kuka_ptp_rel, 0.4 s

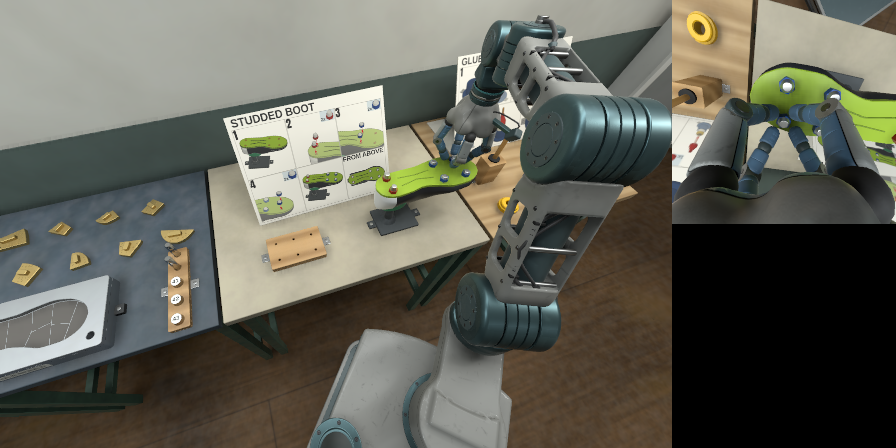R joints -2 -18 19 84 0 77 -80, 609 144 990, 0 0 -100, -17 98 0, 26, tips 0 -23 158, 22 0 158, 0 22 157, -23 0 157. Torso joints 535. Base. Head 25 57. Camera 3 193 1493, 49 23 -84, 43 -90 0

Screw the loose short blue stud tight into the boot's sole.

PTP_REL {A1 5.51, A2 -7.84, A3 1.49, A4 -2.07, A5 0.62, A6 0.66, A7 -45.51}
GRIP(25.5)
